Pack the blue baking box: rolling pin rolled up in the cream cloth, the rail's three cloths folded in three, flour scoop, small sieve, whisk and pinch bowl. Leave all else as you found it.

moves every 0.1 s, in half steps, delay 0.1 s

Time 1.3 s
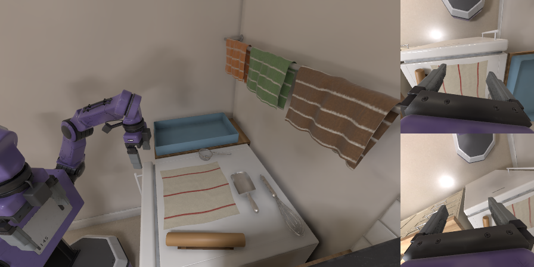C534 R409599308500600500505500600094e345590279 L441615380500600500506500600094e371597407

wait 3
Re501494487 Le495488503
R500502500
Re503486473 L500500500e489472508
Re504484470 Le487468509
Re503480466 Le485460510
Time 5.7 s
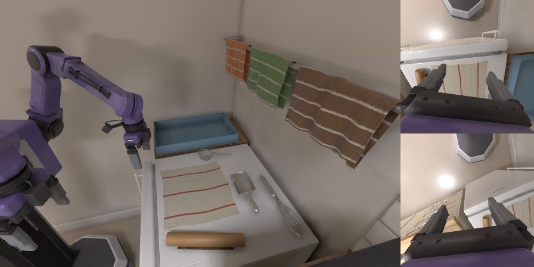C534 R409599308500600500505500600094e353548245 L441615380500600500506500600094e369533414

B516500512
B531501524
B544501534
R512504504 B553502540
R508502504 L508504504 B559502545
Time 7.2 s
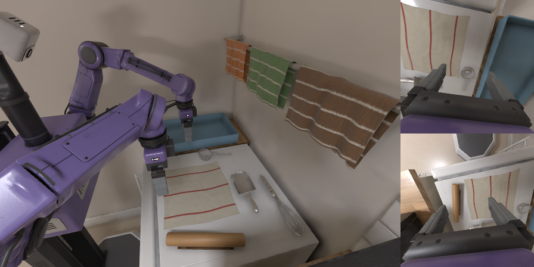C534 R468599340501600500478500598094e433547264 L480614418500600500478500598094e402533431

hold
hold
hold
L497498500
hold
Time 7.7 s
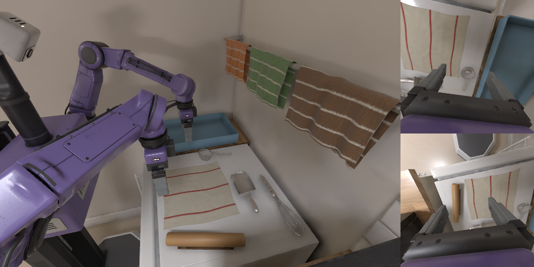C534 R469599340500600500478500598094e433548264 L480615418500600500478500598094e402533431

hold
hold
hold
hold
R517528490500504500496 B500500500
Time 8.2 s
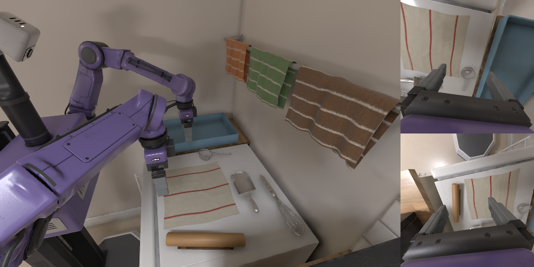C534 R469599340500600500478500598094e433548264 L481615418500600500478500598094e402533431

R538558481500508500492
R555582474500512500500
R560592470500514500496e532540487
R561594469500514500500e534544486
R560594470500514500496e534544489
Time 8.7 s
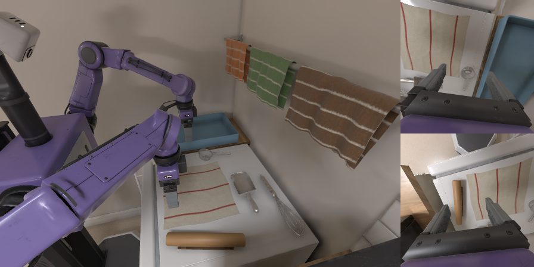C534 R477612336500600500484500599082e436552263 L481615418500600500478500598094e402533431

R560592470500514500500e531542492
R560592470499514498496e531542495
R561594469499514498500
R561594469499514498496
R561594469500514500500
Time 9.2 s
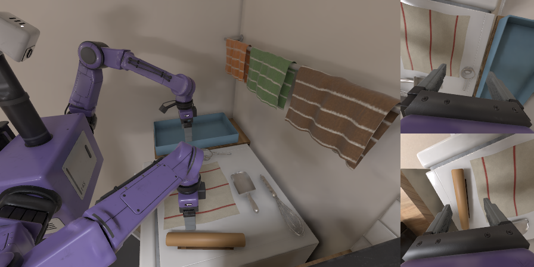C534 R489630330500600500494500600070e443560261 L481615418500600500478500598094e402533431

R558588471502514499500
R543564477
R524536488500506497500
hold
hold
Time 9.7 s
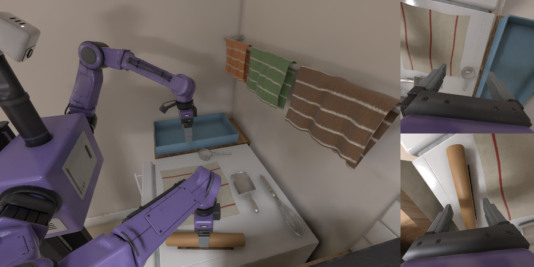C534 R498644326500600500501500600070e447566262 L481615418500600500478500598094e402533431

R500500500
hold
R502504499
R500524497e508518497
R499548496
R499560496
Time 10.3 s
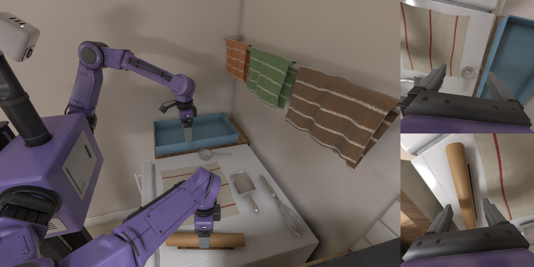C534 R498645326500600500502500600070e448567262 L481615418500600500478500598094e402533431

R499560496
R499546496
R498534497
hold
hold
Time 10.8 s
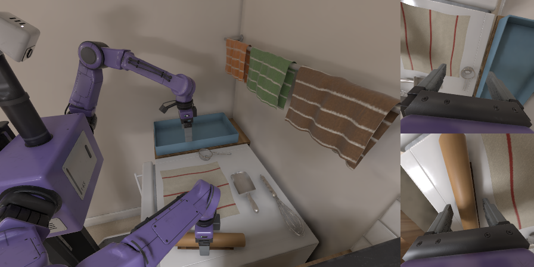C534 R498655325500600500502500600070e450571262 L481615418500600500478500598094e402533431

hold
R500500500500500500460
R500500500500500500460
R500500500500500500460
R500500500500500500490
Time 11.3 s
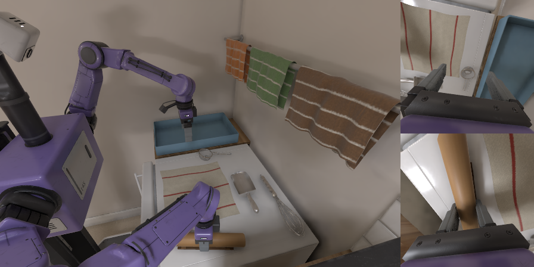C534 R498657325500600500502500600039e450571262 L481615418500600500478500598094e402533431

R500500500500500500490
R500500500500500500490
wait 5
R500482500 L506506501500510500500
R501464502 L511510502500520500495
R501448502 L517516503500526500500
R500444503e489484495 L518516504500530500500
R498450504 L518518504500530500500
